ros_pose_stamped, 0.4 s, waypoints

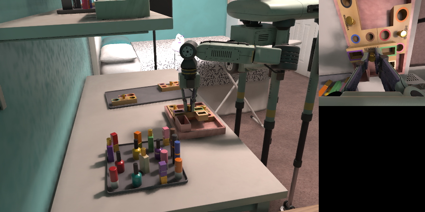R 574 187 890, 0 0 -100, -97 22 0, 15. Base. Camera 966 1161 1344, -24 -89 -39, -96 27 -4
pose: {position: {x: 0.5737, y: 0.1870, z: 0.8897}, orientation: {x: -0.623, y: 0.783, z: -0.001, w: 0.000}}
gripper: {position: 0.0151}
base: {forward: 0.0000, left: 0.0000, turn_left: 0.000}

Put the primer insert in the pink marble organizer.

pose: {position: {x: 0.5740, y: 0.1912, z: 0.8821}, orientation: {x: -0.622, y: 0.783, z: -0.001, w: 0.000}}
gripper: {position: 0.0082}
